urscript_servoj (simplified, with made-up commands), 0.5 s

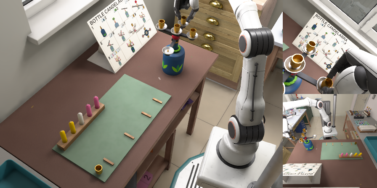R joints 60 16 72 7 85 -84, 471 -460 1030, 1 1 -100, 100 -9 0, 11, tips 22 44 176, 22 88 178, 9 64 89, -15 61 80, -31 59 72. Torso joints 321. Camera 187 834 1934, 24 -62 -75, -93 -37 1
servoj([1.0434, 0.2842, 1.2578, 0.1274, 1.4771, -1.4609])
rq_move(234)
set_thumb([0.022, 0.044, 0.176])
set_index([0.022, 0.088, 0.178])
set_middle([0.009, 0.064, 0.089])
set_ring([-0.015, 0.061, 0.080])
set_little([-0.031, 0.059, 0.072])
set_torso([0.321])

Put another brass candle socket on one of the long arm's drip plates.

servoj([1.0430, 0.2787, 1.2659, 0.1282, 1.4754, -1.4602])
rq_move(224)
set_thumb([0.022, 0.039, 0.176])
set_index([0.022, 0.092, 0.178])
set_little([-0.030, 0.059, 0.072])
